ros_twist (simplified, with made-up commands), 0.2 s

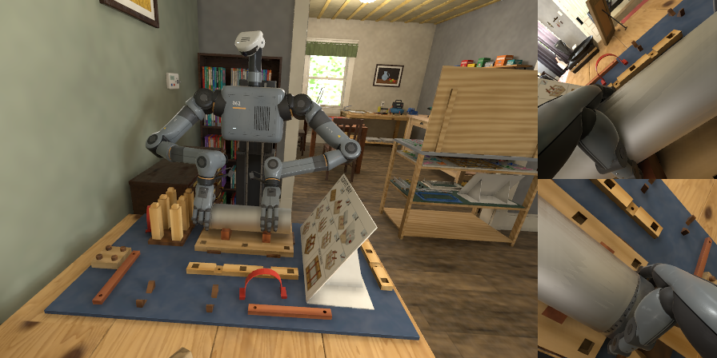R 405 -125 818, -50 -8 -86, 87 -6 -50, 80, tips 14 2 125, 30 113 119, 6 83 124, -17 97 121. L 401 108 804, 0 1 -100, -100 -5 0, 96, tips 6 5 122, 30 -111 119, 6 -107 124, -18 -111 118. Base. Camera 1332 160 1322, -94 -5 -34, -7 100 5

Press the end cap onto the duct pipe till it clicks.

right_twist: {linear: {x: -0.001, y: 0.020, z: -0.001}, angular: {x: 0.00, y: 0.00, z: 0.00}}
right_gripper: {position: 0.065}
right_thumb: {thumb_x: 0.000, thumb_y: 0.000, thumb_z: 0.000}
right_index: {index_x: 0.000, index_y: 0.000, index_z: 0.000}
right_middle: {middle_x: 0.000, middle_y: 0.000, middle_z: 0.000}
right_ring: {ring_x: 0.000, ring_y: 0.000, ring_z: 0.000}
left_twist: {linear: {x: 0.003, y: -0.016, z: 0.000}, angular: {x: 0.00, y: 0.00, z: 0.00}}
left_gripper: {position: 0.082}
left_thumb: {thumb_x: 0.000, thumb_y: 0.000, thumb_z: 0.000}
left_index: {index_x: 0.000, index_y: 0.000, index_z: 0.000}
left_middle: {middle_x: 0.000, middle_y: 0.000, middle_z: 0.000}
left_ring: {ring_x: 0.000, ring_y: 0.000, ring_z: 0.000}
cmd_vel: {linear: {x: 0.000, y: 0.000}, angular: {z: 0.00}}
